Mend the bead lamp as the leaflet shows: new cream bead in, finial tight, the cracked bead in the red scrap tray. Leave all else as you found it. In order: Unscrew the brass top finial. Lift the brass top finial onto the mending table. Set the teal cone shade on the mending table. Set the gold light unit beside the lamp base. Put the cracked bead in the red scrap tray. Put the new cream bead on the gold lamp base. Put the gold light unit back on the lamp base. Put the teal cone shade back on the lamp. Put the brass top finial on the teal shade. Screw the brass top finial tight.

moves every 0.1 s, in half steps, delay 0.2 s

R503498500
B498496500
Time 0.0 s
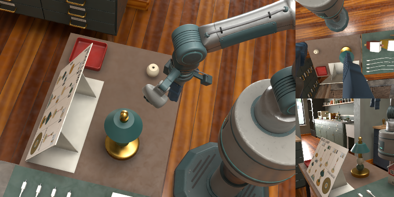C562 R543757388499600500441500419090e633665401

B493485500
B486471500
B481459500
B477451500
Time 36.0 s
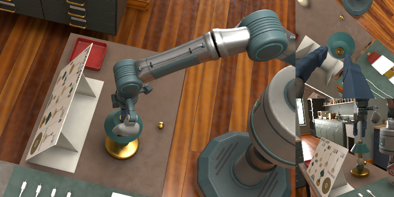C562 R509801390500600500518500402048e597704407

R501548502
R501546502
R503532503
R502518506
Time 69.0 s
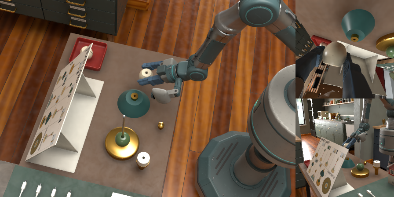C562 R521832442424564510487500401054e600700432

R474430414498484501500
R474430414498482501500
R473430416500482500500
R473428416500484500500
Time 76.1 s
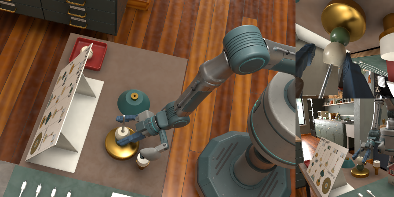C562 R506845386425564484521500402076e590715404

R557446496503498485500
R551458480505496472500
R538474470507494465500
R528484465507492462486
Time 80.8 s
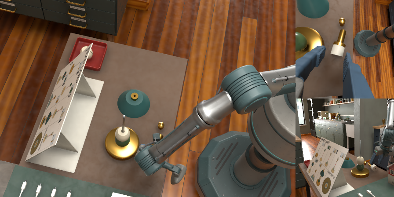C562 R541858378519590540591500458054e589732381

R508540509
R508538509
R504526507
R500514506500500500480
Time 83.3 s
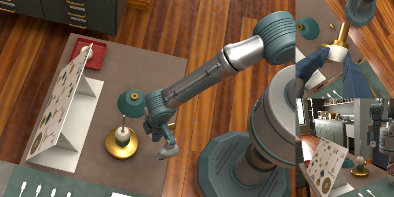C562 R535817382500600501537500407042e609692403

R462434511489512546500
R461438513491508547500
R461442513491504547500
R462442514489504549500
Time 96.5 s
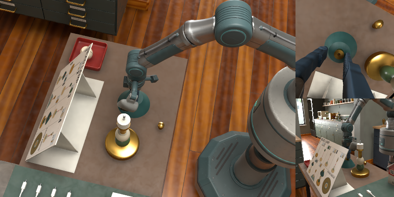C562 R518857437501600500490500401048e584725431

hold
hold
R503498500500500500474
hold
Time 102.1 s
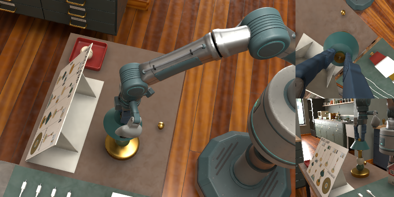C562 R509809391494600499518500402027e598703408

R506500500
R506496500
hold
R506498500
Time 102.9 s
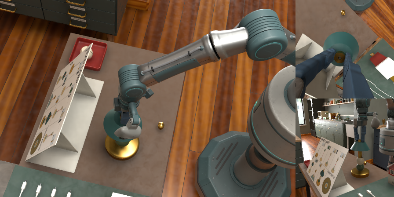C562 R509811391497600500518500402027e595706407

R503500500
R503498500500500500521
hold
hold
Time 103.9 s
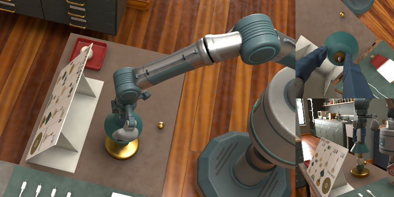C562 R509812391500600500518500402048e594708407

R514434504
R534452515500502500500
R559484526500504500494
R578514536500506500500
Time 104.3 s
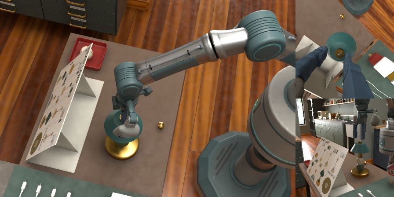C562 R510802391499600500518500402048e599701408

R588530541500506500500
R589542542502506499500
R585550541502506499500
R578562536500506500500
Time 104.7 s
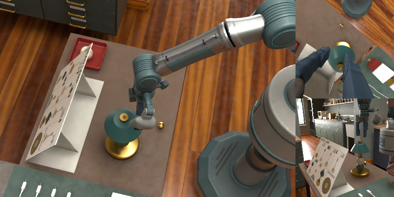C562 R526807399499600500514500401042e608692412

R571572531500504500500
R556582526502504499500
R544590520502504499500
R530598514
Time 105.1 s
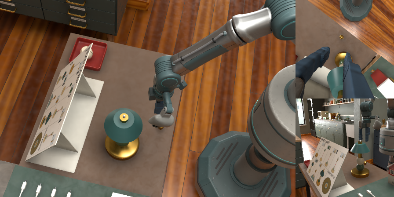C562 R541821407499600500511500401042e608691415

R521600509500502500500
R512598505
R507592502
R503574500
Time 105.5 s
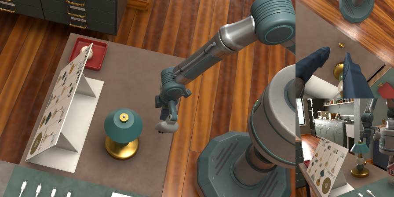C562 R546843410500600500509500400042e598701415

R503552500
R503528500
R503514500
hold
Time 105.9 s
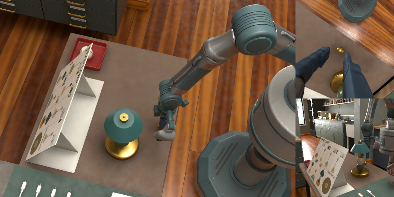C562 R547858410500600500509500400042e592710414

hold
hold
hold
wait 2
R504516502
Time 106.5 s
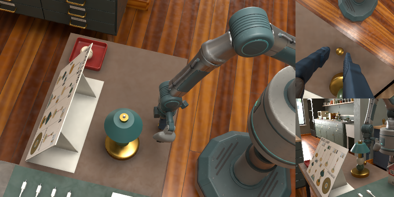C562 R547859410500600500509500400042e591710414

R503534503
R503544503
R503540503
R503530503
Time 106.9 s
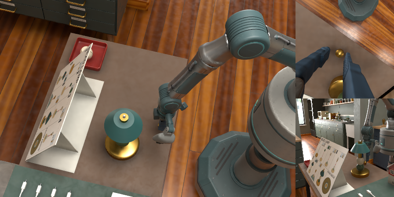C562 R547865410500600500509500400042e589715414

R502518506
hold
R503500503
hold
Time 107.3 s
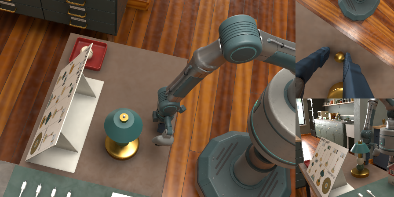C562 R547870411500600500509500400042e586719415

R503498500500500500479
hold
hold
hold
hold
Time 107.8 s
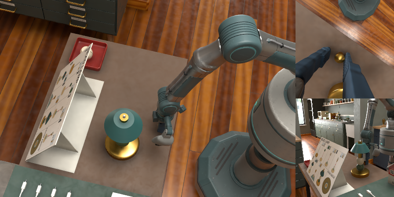C562 R547870411500600500509500400026e586719415

hold
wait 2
R501472502
R501444502
R503414500
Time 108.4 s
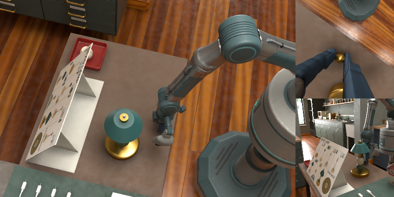C562 R546869411500600500509500400026e587718415

R502396499500498500500
R496386498500488500500
R489386496499478498500
R484390493499460498500
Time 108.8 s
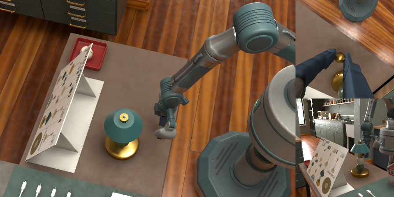C562 R546848411499600500512500401026e597703415

R474392491499442498500
R463396487500422500500
R456402485500408500500
R452414483500398500500
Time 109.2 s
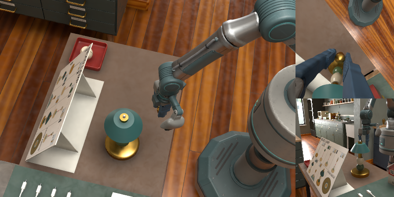C562 R540826409499600500551500414026e606693416

R449422483500392500500
R448432482500390500500
R448438482500392500500
R449442483498392501500
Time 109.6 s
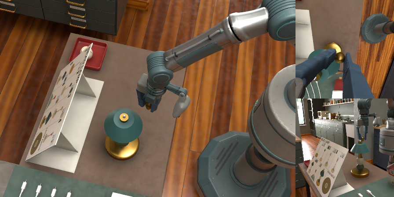C562 R529809405500600500597500475026e608691414

R449442483498392501500
R450442482498392501500
R450446482498392501500
R454460484498400501500
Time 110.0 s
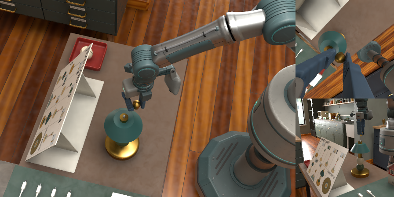C562 R518797401501600500586500552026e604695413

R460480487500414503500
R475506492500444503500
R492526497500474503500
R500528500498492501500
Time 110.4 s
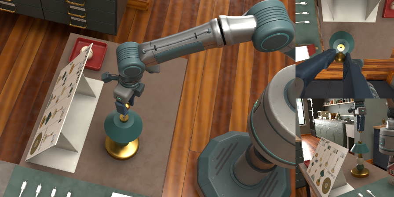C562 R509793398501600500540500591026e599701411

R503516500
R503504500500500500500
hold
hold
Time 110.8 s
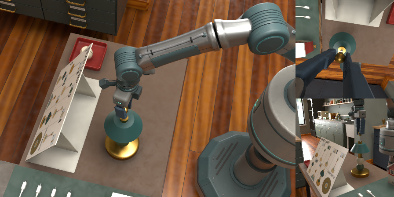C562 R509798398500600500537500593026e598702411

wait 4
R504500502
R504504502
R503506500
R503506500
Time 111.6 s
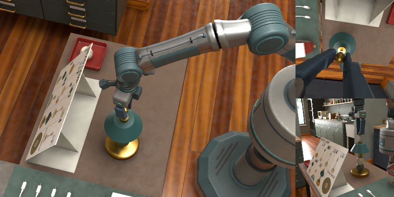C562 R509799398501600500537500593026e598702411

R503506500
R504506502
R504506502
R504506502
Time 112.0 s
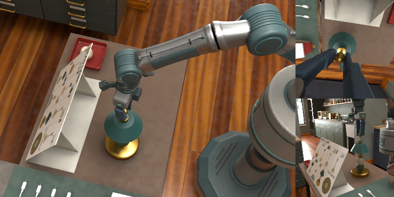C562 R509801398501600500537500593026e597703411

R503508500
R503508500
R503506500
R503506500
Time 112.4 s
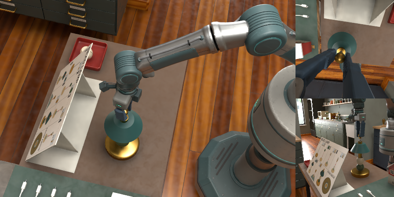C562 R509803398501600500537500593026e596704411

R503506500
R504506502
R504508502
R503512500501500502500
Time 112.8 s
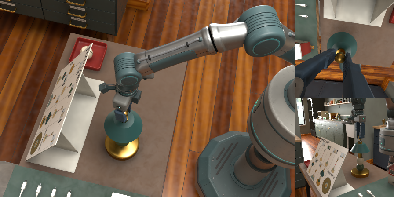C562 R509805398501600500537500593026e596705411

R503512500
hold
R503496500500500500500
R501496502
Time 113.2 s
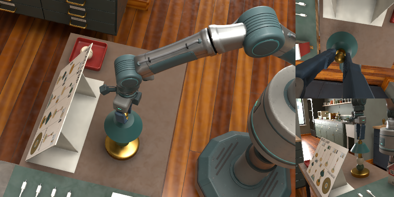C562 R509807398500600500537500593026e596705411

hold
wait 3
R503496500500522500500
R507498499500550500500
R509498495501582502500
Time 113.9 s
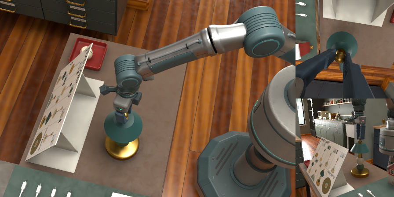C562 R509807398500600500542500591026e596705411

R509498492501606502500
R508498491500616500500
R507498489500618500500
R504498489500620500500
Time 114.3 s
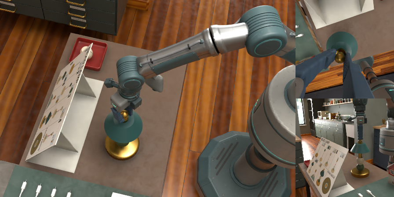C562 R511807396499600500586500552026e597704410

R501498489500620500500
R498498488500620500500
R497498490499620498500
R494498492500620500500
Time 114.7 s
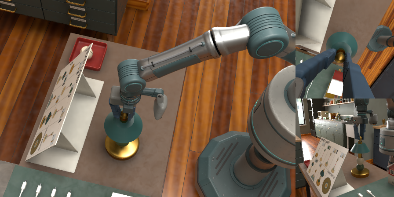C562 R511807394500600501595501468026e597704408

R492498494500618500500
R489498496500618500500
R489498499500620500500
R488498502500620500500
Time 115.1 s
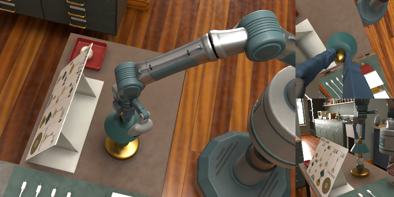C562 R509807392500600500526500404026e595706407

R488498505501620502500
R491498508501618502500
R492498509501618502500
R495498512503618500500
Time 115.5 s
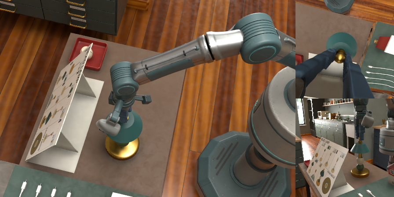C562 R506807392501600499442500418026e593709408

R496498514503618500500
R499498514503618500500
R502498514503618500500
R505498515503618500500
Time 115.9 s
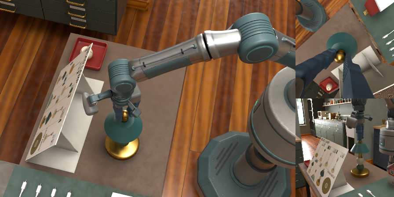C562 R505807394500600499402500481026e593709409

R508498512502614499500
R508498509502594499500
R506498508502568499511
R504498505502538499500
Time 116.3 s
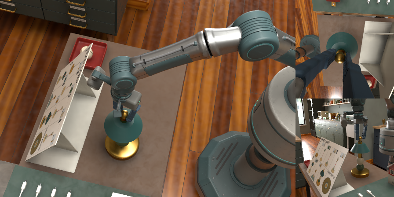C562 R505807397500600499425500566026e593708410

hold
hold
R504496499500494500500
R502496499500474500500
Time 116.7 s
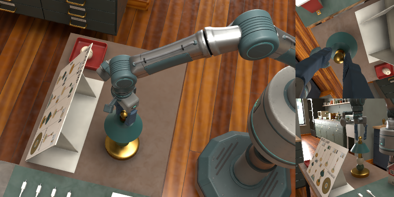C562 R505807397500600500437500578037e593708410

R499496498500450500500
R495496494498420501500
R494496490498394501500
R498496486498384501500
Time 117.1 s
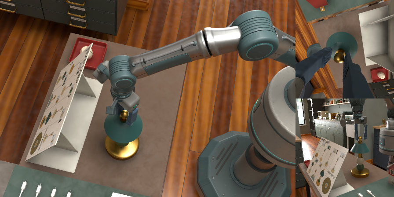C562 R504807397500600500414500551037e593709410

R503498485498382501500
R505498485498382501500
R508498485498382501500
R512496487498382501500
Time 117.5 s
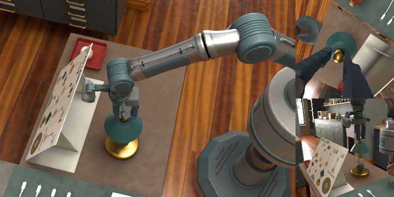C562 R504807394500600500402500478037e592710408

R515496490498382501500
R518496493500382500500
R517496496500382500500
R519496497499382498500
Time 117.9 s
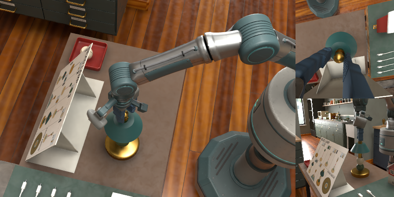C562 R506807391500600500454500411037e594708407

R520496502497382500500
R518498506497382500500
R516496510498382501500
R515498511500382500500
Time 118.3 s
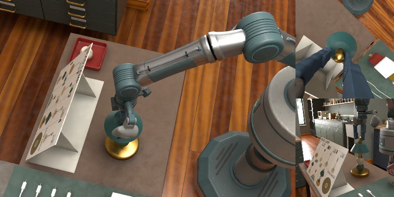C562 R509807391500600500539500408037e596705408

R515496514500382500500
R509496516500384500500
R504496517500384500500
R503498516500382500500
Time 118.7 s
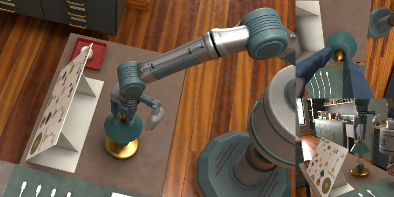C562 R512807394500600500596500471037e597703409

R499498514500382500500
R495496512498382501500
R492496509498386501500
R492496506500406500500
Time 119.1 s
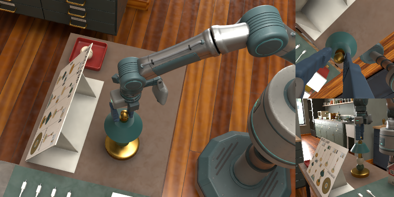C562 R511807397500600500584500554037e597704410

R495496504500432500484
R498498501500464500500
hold
hold
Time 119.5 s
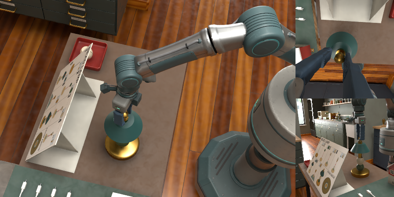C562 R509807398500600500537500593028e596705411

hold
hold
R506498500501524502500
R509498498501552502500
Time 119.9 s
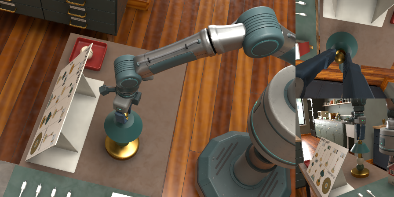C562 R509807398501600500536500593026e595705411

R510498494500582500500
R512498492500604500500
R509498489500616500500
R508498488500618500500
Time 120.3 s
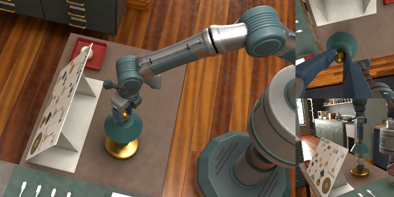C562 R511807397499600500586500552026e597704410

R504498486500618500500
R501498486499618498500
R498498488499618498500
R495498488500618500500
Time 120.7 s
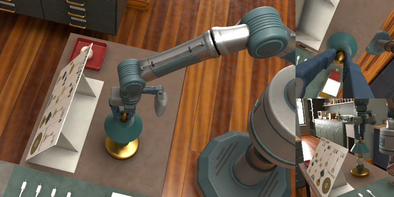C562 R511807394500600500597500478026e597704409

R492498491500618500500
R491498492500618500500
R489498496500618500500
R487498498500618500500
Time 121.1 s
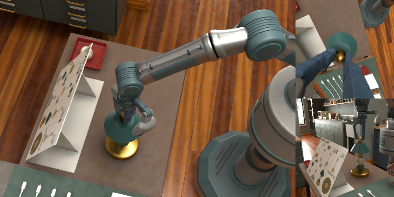C562 R510807392501600501546500411026e596706407

R488498502501618502500
R488498505501618502500
R488498508501618502500
R491498511501618502500
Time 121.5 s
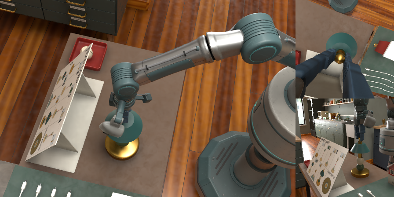C562 R507807392501600500461500408026e594708408

R493498514503618500500
R496498514503616500500
R497498515503616500500
R501498517503618500500
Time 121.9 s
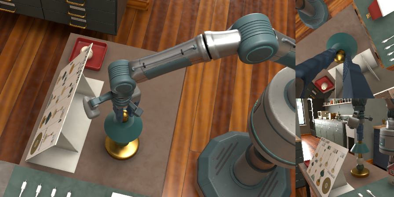C562 R505807394501600499404500471026e593710409

R506498516503618500500
R507498515504614499500
R508498512504594499500
R508496509502568499511
